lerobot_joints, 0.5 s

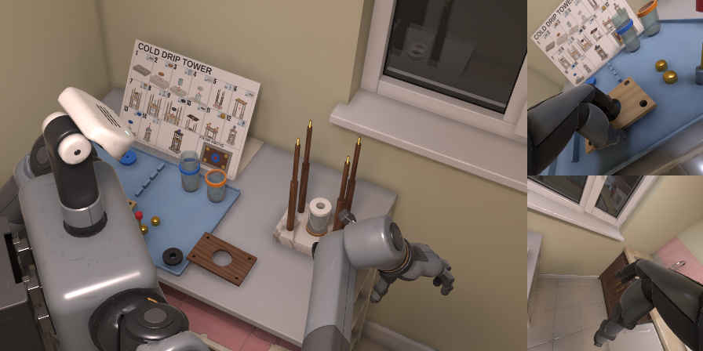R joints 79 94 -65 132 75 -69 64, 542 -224 1278, 0 0 -100, 100 0 0, 96, tips 17 -13 122, 29 106 123, 6 107 125, -18 107 121. L joints -52 10 25 107 34 -31 0, 125 562 813, 0 0 -100, -78 -63 0, 22, tips 17 -27 124, 25 -64 125, 6 -65 125, -13 -40 66. Torso joints 808. Base. Camera -14 -780 2315, 30 62 -72, 91 -40 3
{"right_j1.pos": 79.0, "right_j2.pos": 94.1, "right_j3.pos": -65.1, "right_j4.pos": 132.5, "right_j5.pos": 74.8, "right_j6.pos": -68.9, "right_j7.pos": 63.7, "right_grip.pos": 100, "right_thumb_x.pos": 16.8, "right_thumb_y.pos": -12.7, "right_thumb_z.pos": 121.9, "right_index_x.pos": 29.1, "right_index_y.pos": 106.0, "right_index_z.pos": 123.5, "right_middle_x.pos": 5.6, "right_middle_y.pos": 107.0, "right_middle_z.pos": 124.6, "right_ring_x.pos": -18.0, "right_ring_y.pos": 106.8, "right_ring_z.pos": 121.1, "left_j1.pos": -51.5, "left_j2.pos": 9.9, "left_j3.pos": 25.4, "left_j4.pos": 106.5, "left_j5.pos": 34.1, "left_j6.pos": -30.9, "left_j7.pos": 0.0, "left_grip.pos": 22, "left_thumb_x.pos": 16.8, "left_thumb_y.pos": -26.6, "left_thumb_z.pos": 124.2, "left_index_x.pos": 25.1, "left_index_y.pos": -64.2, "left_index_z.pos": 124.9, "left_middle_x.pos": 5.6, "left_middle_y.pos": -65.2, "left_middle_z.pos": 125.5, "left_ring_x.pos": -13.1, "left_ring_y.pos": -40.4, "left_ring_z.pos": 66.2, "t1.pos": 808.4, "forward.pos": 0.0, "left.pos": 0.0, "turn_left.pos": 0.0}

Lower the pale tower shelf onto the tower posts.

{"right_j1.pos": 79.1, "right_j2.pos": 94.1, "right_j3.pos": -65.1, "right_j4.pos": 132.5, "right_j5.pos": 74.8, "right_j6.pos": -68.9, "right_j7.pos": 63.7, "right_grip.pos": 100, "right_thumb_x.pos": 16.8, "right_thumb_y.pos": -12.7, "right_thumb_z.pos": 121.9, "right_index_x.pos": 29.1, "right_index_y.pos": 105.9, "right_index_z.pos": 123.5, "right_middle_x.pos": 5.6, "right_middle_y.pos": 107.0, "right_middle_z.pos": 124.6, "right_ring_x.pos": -18.0, "right_ring_y.pos": 106.8, "right_ring_z.pos": 121.1, "left_j1.pos": -52.6, "left_j2.pos": 10.0, "left_j3.pos": 25.8, "left_j4.pos": 108.7, "left_j5.pos": 34.2, "left_j6.pos": -32.0, "left_j7.pos": 0.7, "left_grip.pos": 5, "left_thumb_x.pos": 19.8, "left_thumb_y.pos": -53.6, "left_thumb_z.pos": 114.2, "left_index_x.pos": 24.1, "left_index_y.pos": -50.2, "left_index_z.pos": 120.9, "left_middle_x.pos": 5.6, "left_middle_y.pos": -51.2, "left_middle_z.pos": 119.5, "left_ring_x.pos": -13.2, "left_ring_y.pos": -40.4, "left_ring_z.pos": 60.9, "t1.pos": 808.4, "forward.pos": 0.1, "left.pos": 0.1, "turn_left.pos": 0.0}
